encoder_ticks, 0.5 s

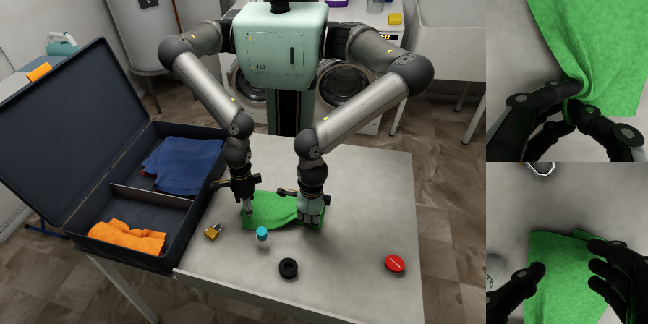R joints 109 0 -125 79 -58 26 -40, 563 8 68, -3 0 -100, -86 -51 2, 45, tips 0 -32 144, 23 29 146, 0 31 147, -23 30 147. L joints 104 31 -118 90 -72 17 145, 550 210 56, -11 0 -99, -99 3 11, 2, tips 0 9 144, 23 4 144, 0 -11 147, -23 4 143. Torso joints 685. Base. Camera 1106 271 853, -65 -30 -70, -32 94 -10
3284,2046,625,2951,1383,2343,1593,45,0,-32,144,23,29,146,0,31,147,-23,30,147,3227,2400,701,3067,1226,2237,3702,2,0,9,144,23,4,144,0,-11,147,-23,4,143,685,0,0,2048

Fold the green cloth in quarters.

3311,2078,601,3019,1460,2285,1426,45,0,-32,145,23,29,146,0,30,146,-23,30,147,3227,2399,701,3067,1226,2237,3701,0,0,-13,131,23,12,140,0,5,140,-23,9,140,685,0,0,2048
